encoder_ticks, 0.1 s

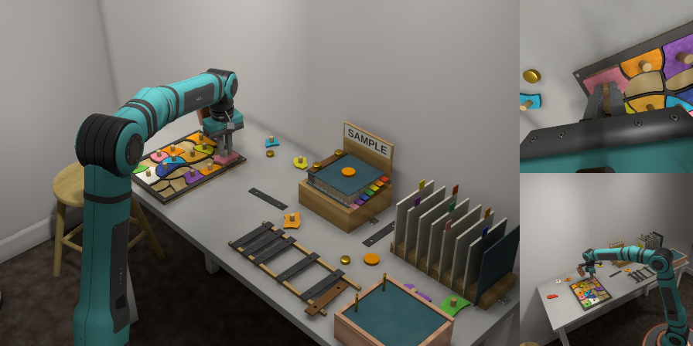R joints -24 15 94 0 71 -54, 733 297 43, 0 0 -100, -98 21 0, 13. Base. Camera -379 -1063 1212, 55 60 -58, 72 -70 -4
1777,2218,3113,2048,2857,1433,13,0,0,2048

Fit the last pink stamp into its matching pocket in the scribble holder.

1777,2219,3116,2049,2854,1433,0,0,0,2048
